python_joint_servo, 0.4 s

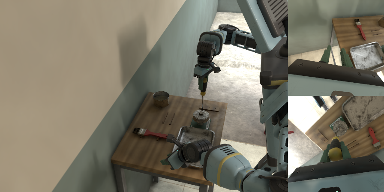R joints 103 35 -80 117 -86 98 -73, 381 -119 227, 1 0 -100, 41 91 0, 29. L joints 41 93 -40 128 -110 35 21, 438 367 179, 64 -30 -71, -42 -91 1, 31. Torso joints 495. Base. Camera 209 1133 1053, 30 -76 -57, -94 -33 -7
right.servo_j([1.790, 0.605, -1.401, 2.050, -1.505, 1.718, -1.266])
right.gripper.move(0.029)
left.servo_j([0.709, 1.616, -0.704, 2.226, -1.925, 0.610, 0.360])
left.gripper.move(0.031)
torso.move(0.495)
base.move(0.000, 0.000, 0.000)

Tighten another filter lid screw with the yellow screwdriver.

right.servo_j([1.800, 0.615, -1.413, 2.069, -1.495, 1.709, -0.330])
right.gripper.move(0.001)
left.servo_j([0.709, 1.617, -0.704, 2.226, -1.925, 0.609, 0.361])
